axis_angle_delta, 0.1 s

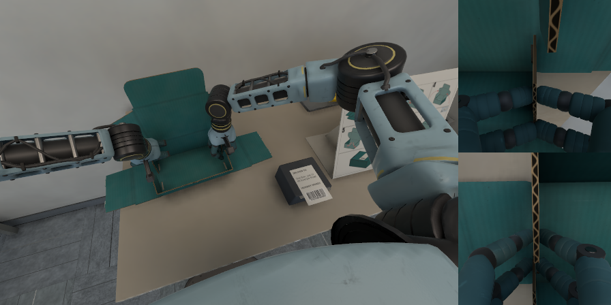R 485 -133 37, 0 0 -100, -1 100 0, 1, tips 18 -7 131, 19 10 131, -19 8 132, -19 -8 132. L 536 98 64, 49 1 -87, -1 100 0, 0, tips 19 7 109, 19 -7 109, -19 -4 104, -19 6 107. Base. Head -20 54. Camera 122 -25 566, 54 -20 -82, -34 -94 0

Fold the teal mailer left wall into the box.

right position: 0.0 0.0 -0.1; rotation: 0.03 0.13 0.99 0.1; gripper: 0.0; thumb: 0.0 1.0 -0.4; index: 0.0 -1.4 -0.6; middle: 0.0 -1.2 -0.6; ring: 0.0 1.4 -0.7
left position: 0.0 0.0 -0.4; rotation: -0.01 1.00 0.09 0.6; thumb: 0.0 -0.7 -0.6; index: 0.0 1.0 -0.9; middle: 0.0 0.2 0.3; ring: 0.0 -0.7 -0.5
